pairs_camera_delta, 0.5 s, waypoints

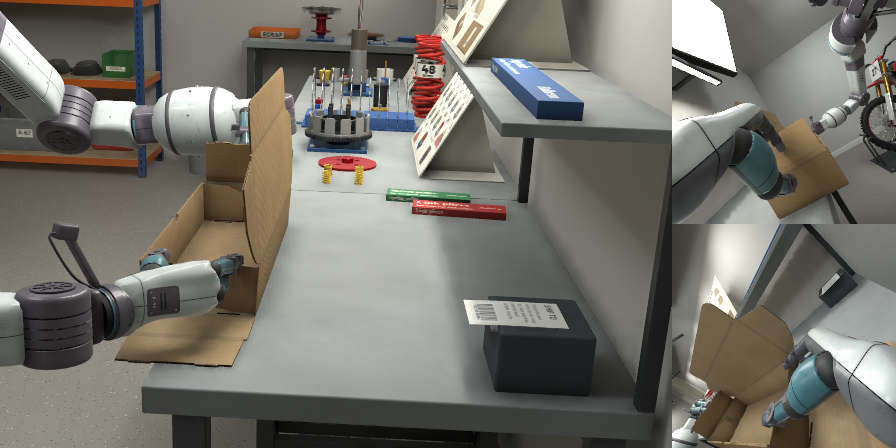R -183 53 1199, 5 -19 98, 100 4 -5, 53, tips 28 7 156, 25 107 158, 9 54 86. L -160 -108 1649, -7 83 -56, 0 56 83, 26, tips 21 -26 153, 22 -90 155, 8 -54 93. Base. Camera 1221, 4 -96 -29

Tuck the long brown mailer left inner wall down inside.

R: position x=-1 y=+7 z=+3 rotation rx=-0.3 ry=-0.1 rz=+0.6 grip=-4 thumb thumb_x=-5 thumb_y=+3 thumb_z=-1 index index_x=-3 index_y=-1 index_z=+0 middle middle_x=+0 middle_y=+0 middle_z=-7 | L: position x=+0 y=+1 z=-2 rotation rx=-0.2 ry=-0.1 rz=-0.1 grip=+1 thumb thumb_x=+0 thumb_y=+0 thumb_z=+0 index index_x=+0 index_y=+0 index_z=+0 middle middle_x=+0 middle_y=+0 middle_z=+0 | base forward=+0 left=+0 turn_left=+0.0
